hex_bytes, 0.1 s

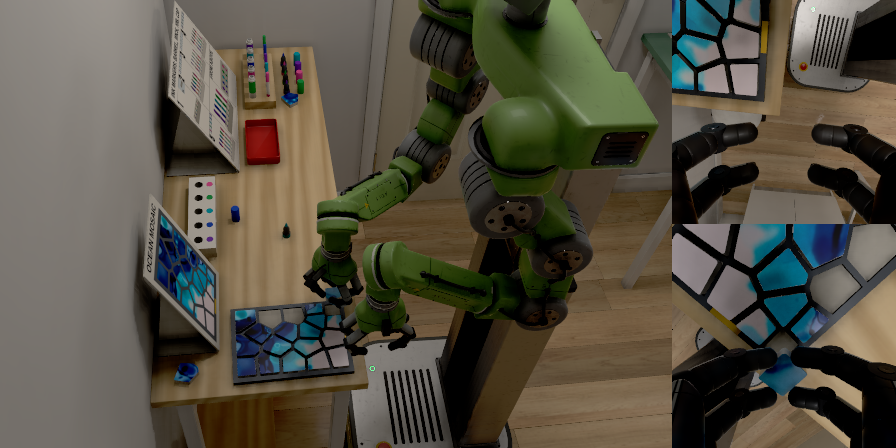R 45 1235 881, 0 100 0, -80 0 60, 9, tips 18 -12 131, 18 13 131, -18 11 131, -18 -14 131. L 128 1176 722, 0 100 0, 98 0 21, 40, tips 19 28 131, 18 -28 130, -18 -28 131, -18 28 130. Base. Camera 1302, 3 75 66, 100 -4 0

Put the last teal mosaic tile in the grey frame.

80B7FB8598027FE81DFFF800800800800800800800800800800800800800800800800800800AEB800800800800800800800800800800800800800800800
